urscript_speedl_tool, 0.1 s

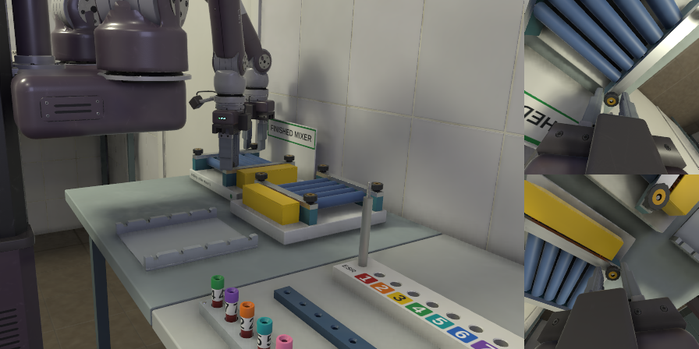R -67 255 1070, 0 100 0, -26 0 -97, 33. L -14 258 1298, 0 100 0, -90 0 44, 33. Base. Camera 339, 1 25 97, 100 -3 0

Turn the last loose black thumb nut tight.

speedl(in_tool([0.000, 0.000, 0.000, 0.00, 0.00, -2.01]), a=5) # right
rq_move(165) # right
speedl(in_tool([0.000, 0.000, 0.000, 0.00, 0.00, 0.00]), a=5) # left
rq_move(168) # left
set_base([0.000, 0.000, 0.00])
